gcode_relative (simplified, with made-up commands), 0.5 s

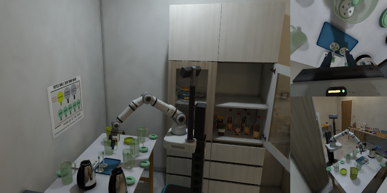R 600 393 207, 15 10 -98, -61 79 -1, 44. Base. Camera -351 2201 1255, 31 -91 -27, -95 -33 -1

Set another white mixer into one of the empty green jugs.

G91 G1 X73.5 Y21.7 Z-13.3 A3.2 B-4.0 C-2.9 S43.5
